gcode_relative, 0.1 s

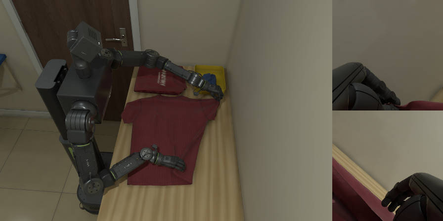R 512 -183 32, 57 -6 -82, 82 -8 57, 30, tips 13 18 104, 18 60 105, 4 61 105, -10 61 102, -23 62 92. L 731 239 123, 45 -8 -89, -88 16 -45, 0, tips 12 -31 105, 20 -39 105, 2 -43 107, -10 -38 102, -23 -40 92. Base. Camera 482 -853 1265, -4 65 -76, 100 7 1

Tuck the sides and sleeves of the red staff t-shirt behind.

T1 G91 G1 X-0.7 Y0.0 Z-0.9 A0.0 B0.0 C0.0 S24.1
T1 M100 (thumb) 0.0 0.9 0.0
T1 M100 (index) 0.0 -1.8 0.0
T1 M100 (middle) 0.0 -1.5 0.0
T1 M100 (ring) 0.0 -1.5 0.0
T1 M100 (little) 0.0 -1.9 0.0
T2 G91 G1 X0.0 Y0.0 Z0.0 A0.0 B0.0 C0.0 S0.3
